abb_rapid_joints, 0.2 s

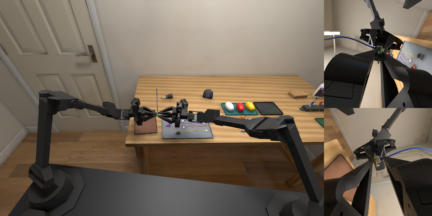R joints 43 44 77 115 56 -41, 426 81 180, -2 100 1, -3 -1 100, 22. L joints 23 31 110 113 79 -55, 429 111 178, 3 -99 10, 3 -10 -99, 9. Camera -124 10 714, 74 9 -66, 12 -99 0
T_ROB_R: MoveAbsJ [43.1,44.2,77.1,115.2,55.7,-41.1], vmax, fine, tool0;
T_ROB_R: g_MoveTo 22.4;
T_ROB_L: MoveAbsJ [23.3,30.5,109.8,113.3,79.1,-55.3], vmax, fine, tool0;
T_ROB_L: g_MoveTo 8.8;

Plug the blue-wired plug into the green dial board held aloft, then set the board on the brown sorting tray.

T_ROB_R: MoveAbsJ [43.1,43.9,77.6,115.4,55.9,-41.3], vmax, fine, tool0;
T_ROB_L: MoveAbsJ [23.3,30.5,109.8,113.2,79.1,-55.3], vmax, fine, tool0;
T_ROB_L: g_MoveTo 4.8;
